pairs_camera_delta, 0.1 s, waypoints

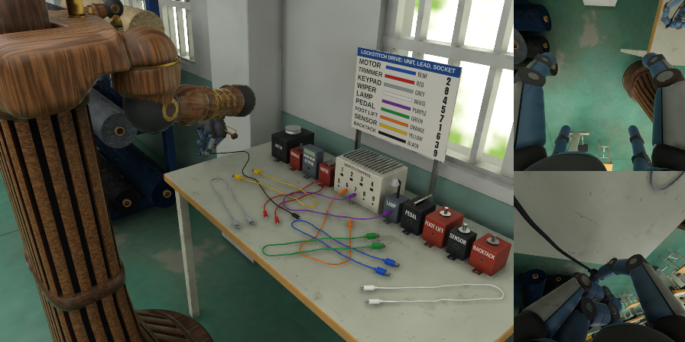R -239 -76 1906, -41 86 30, -87 -27 -41, 0, tips 0 33 125, 13 -2 164, 0 -29 67, -13 -2 166. L -573 -405 1880, 2 89 45, 99 4 -13, 195, tips 0 110 179, 110 0 179, 0 -110 179, -110 0 179. Base. Camera 1640, -2 -89 -45

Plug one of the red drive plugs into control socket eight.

R: position x=+0 y=+35 z=-15 rotation rx=-0.2 ry=-12.0 rz=-7.1 thumb thumb_x=+0 thumb_y=+1 thumb_z=-4 index index_x=-14 index_y=+1 index_z=-11 middle middle_x=+1 middle_y=+19 middle_z=-32 ring ring_x=+15 ring_y=+0 ring_z=-10 | L: position x=+0 y=+0 z=+0 rotation rx=-0.1 ry=+0.2 rz=+0.1 | base forward=+0 left=+0 turn_left=+0.0
